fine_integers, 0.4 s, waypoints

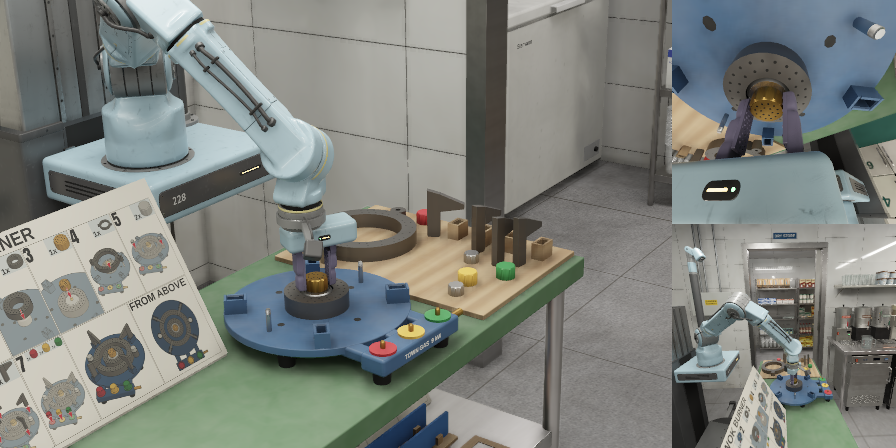R 571 -174 80, 0 0 -100, -46 -89 0, 34. Base. Camera 1540 -1277 746, -59 72 -37, 78 62 -4
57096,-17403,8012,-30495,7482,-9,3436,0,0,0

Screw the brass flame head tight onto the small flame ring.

56433,-16618,7908,-26901,16199,-16,16,4,-28,2
